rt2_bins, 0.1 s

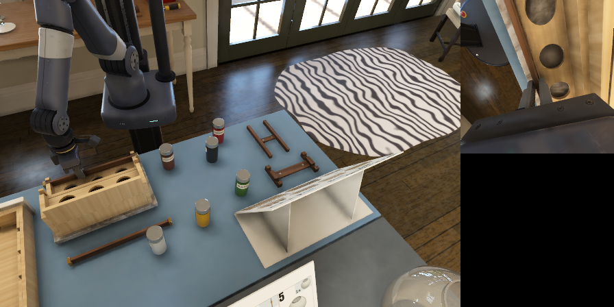R 417 -149 65, 0 0 -100, 97 26 0, 11. Base. Camera 1051 166 820, -63 18 -75, 21 98 5

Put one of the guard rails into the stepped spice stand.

0 128 128 128 128 128 128 204 128 128 128
